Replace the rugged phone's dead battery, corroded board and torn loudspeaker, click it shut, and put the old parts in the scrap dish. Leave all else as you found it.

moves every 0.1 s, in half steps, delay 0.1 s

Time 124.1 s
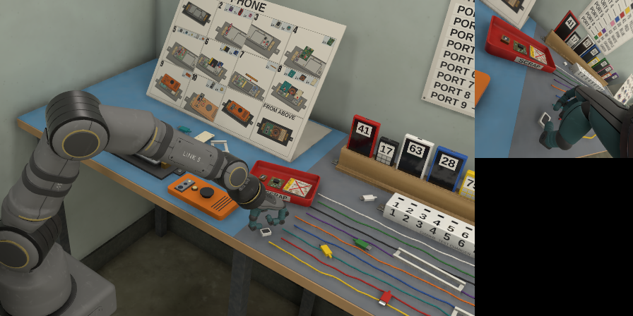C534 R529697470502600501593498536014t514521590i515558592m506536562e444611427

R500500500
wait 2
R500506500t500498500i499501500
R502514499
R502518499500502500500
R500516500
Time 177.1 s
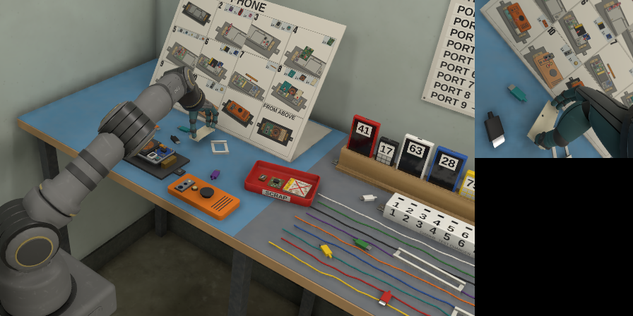C534 R487690562504600499557499582057t512506604i518574605m503577605e456634463

R475448469501502502500e492460465
R461456455e488450450
R447470435
R434484422
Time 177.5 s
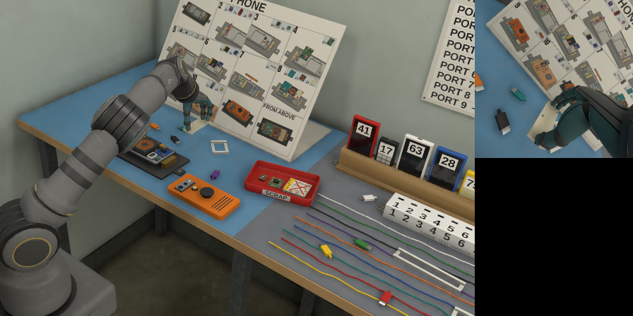C534 R479682553503600500558498582057t512506604i518574605m503577605e454625455

R427494413
R427500413
R434502419
R443504430
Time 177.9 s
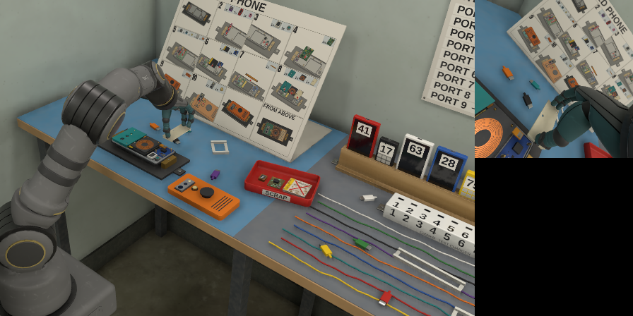C534 R469682540504600500558498582057t512506604i518574605m503577605e443613443

R457510447e454470463
R470518463
R482524478500502503500
R491524489
